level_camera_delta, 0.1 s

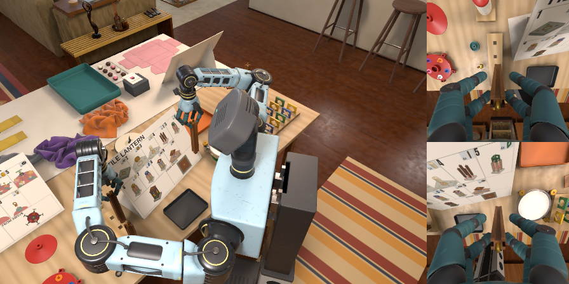R -104 852 930, -1 100 -1, 72 1 69, 36, tips 19 -26 131, 19 26 131, -19 16 130, -19 -15 130. L -375 884 601, -1 100 0, 72 0 69, 35, tips 19 26 131, 19 -26 131, -19 -16 130, -19 15 130. Base. Camera 1157, -1 72 69, 100 1 0

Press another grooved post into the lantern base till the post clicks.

R533501568501500499501t500500500i500500500m500484493r500516493 L566487471499512499499t500500500i500500500m500516493r500484493 B500500500
